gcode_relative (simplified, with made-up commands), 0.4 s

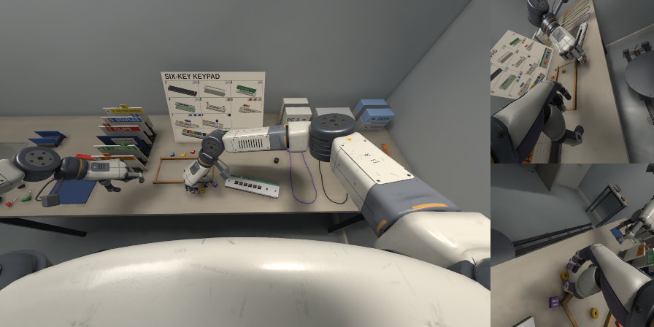R 378 174 33, 0 0 -100, -50 86 0, 24, tips 15 27 124, 24 66 125, 6 66 125, -10 40 66, -21 39 60. L 360 410 92, 0 0 -100, -43 91 0, 41, tips 15 -9 117, 15 -85 118, 7 -44 74, -10 -40 66, -22 -39 59. Base. Head 0 58. Camera 119 0 627, 53 0 -85, 0 -100 0

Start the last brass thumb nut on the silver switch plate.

T1 G91 G1 X-1.4 Y-1.0 Z-14.2 A0.0 B0.0 C0.0 S24.0
T2 G91 G1 X0.0 Y0.0 Z0.0 A0.0 B0.0 C0.0 S40.9
